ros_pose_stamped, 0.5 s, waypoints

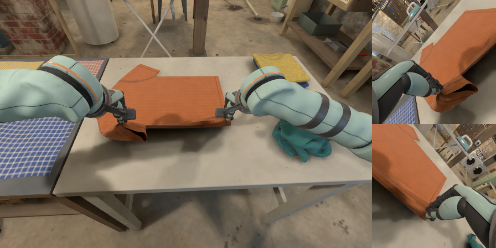R 553 -153 57, 0 0 -100, 100 0 0, 0, tips 14 35 106, 18 46 107, 4 33 101. L 512 138 104, 0 0 -100, -100 0 0, 0, tips 11 -38 104, 18 -39 105, 3 -42 106. Base. Head -3 35. Camera 220 -5 440, 63 -4 -78, -5 -100 1
right_pose: {position: {x: 0.5525, y: -0.1530, z: 0.0568}, orientation: {x: -0.707, y: -0.707, z: 0.000, w: 0.001}}
right_gripper: {position: 0.0000}
right_thumb: {thumb_x: 0.0136, thumb_y: 0.0351, thumb_z: 0.1056}
right_index: {index_x: 0.0185, index_y: 0.0455, index_z: 0.1065}
right_middle: {middle_x: 0.0042, middle_y: 0.0333, middle_z: 0.1009}
left_pose: {position: {x: 0.5121, y: 0.1376, z: 0.1043}, orientation: {x: 0.707, y: -0.707, z: 0.000, w: 0.000}}
left_gripper: {position: 0.0000}
left_thumb: {thumb_x: 0.0106, thumb_y: -0.0381, thumb_z: 0.1043}
left_index: {index_x: 0.0180, index_y: -0.0392, index_z: 0.1045}
left_middle: {middle_x: 0.0027, middle_y: -0.0416, middle_z: 0.1063}
base: {forward: 0.0000, left: 0.0000, turn_left: 0.000}
head: {pan: -0.052, tilt: 0.618}

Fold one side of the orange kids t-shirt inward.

right_pose: {position: {x: 0.5597, y: -0.1523, z: 0.0600}, orientation: {x: -0.707, y: -0.707, z: 0.007, w: 0.008}}
right_thumb: {thumb_x: 0.0188, thumb_y: 0.0771, thumb_z: 0.0792}
right_index: {index_x: 0.0147, index_y: 0.0150, index_z: 0.0891}
right_middle: {middle_x: 0.0044, middle_y: 0.0282, middle_z: 0.0971}
left_pose: {position: {x: 0.5311, y: 0.1380, z: 0.1139}, orientation: {x: 0.707, y: -0.707, z: -0.007, w: 0.006}}
left_thumb: {thumb_x: 0.0181, thumb_y: -0.0756, thumb_z: 0.0797}
left_index: {index_x: 0.0136, index_y: -0.0152, index_z: 0.0892}
left_middle: {middle_x: 0.0051, middle_y: -0.0262, middle_z: 0.0966}
base: {forward: -0.0001, left: 0.0001, turn_left: 0.000}
